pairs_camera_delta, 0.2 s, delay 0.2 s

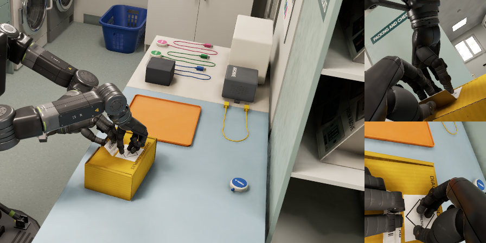R -171 85 1530, -22 87 44, 75 -14 65, 19, tips 15 30 124, 24 63 126, 6 64 125, -10 40 66, -21 39 60. L -222 61 1545, 77 62 13, -61 66 45, 6, tips 15 -34 124, 23 -56 124, 6 -54 123, -10 -41 62, -21 -39 56. Base. Camera 1853, 12 -85 -52

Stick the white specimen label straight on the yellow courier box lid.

R: position x=-2 y=+6 z=+1 rotation rx=-0.4 ry=-0.2 rz=+0.4 grip=+5 thumb thumb_x=+0 thumb_y=+0 thumb_z=+0 index index_x=+1 index_y=+7 index_z=+1 middle middle_x=+0 middle_y=+4 middle_z=+1 ring ring_x=+0 ring_y=+0 ring_z=+0 little little_x=+0 little_y=+0 little_z=+0 | L: position x=-15 y=-5 z=+1 rotation rx=-0.3 ry=-0.1 rz=+0.1 grip=+6 thumb thumb_x=+0 thumb_y=+1 thumb_z=+0 index index_x=+1 index_y=-5 index_z=+1 middle middle_x=+0 middle_y=-6 middle_z=+2 ring ring_x=+0 ring_y=+0 ring_z=+4 little little_x=+0 little_y=+0 little_z=+4 | base forward=+0 left=+0 turn_left=+0.0
